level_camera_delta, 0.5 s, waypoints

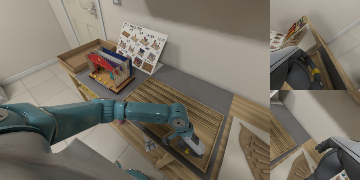R 447 251 38, 0 100 0, 47 0 88, 96, tips 15 -12 123, 21 106 124, 4 106 125. L 229 542 106, -2 100 -4, -86 0 51, 5, tips 18 -32 106, 19 -60 108, 7 -45 64. Base. Head 28 49. Camera 1325, 0 76 65, 100 0 0

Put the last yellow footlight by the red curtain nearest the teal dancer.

R500500500 L388496590500432500495t500498499i501504498m500500500 B500500500
